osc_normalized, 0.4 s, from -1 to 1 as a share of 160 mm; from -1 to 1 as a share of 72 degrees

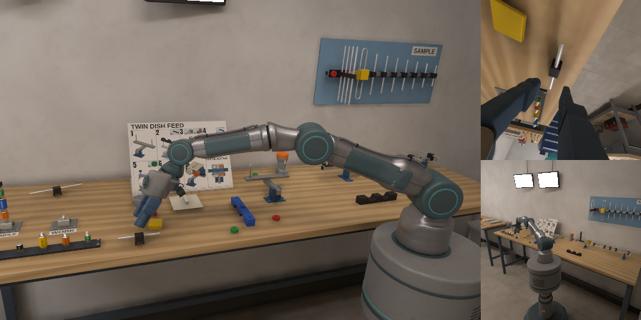R 585 685 87, 19 47 -86, -93 38 0, 36. Base. Camera -308 1120 631, 69 -64 -33, -66 -75 5

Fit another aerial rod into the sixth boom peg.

[0.050, -0.006, -0.125, 0.002, 0.007, -0.007, 0.19, 0.000, 0.000, 0.000]
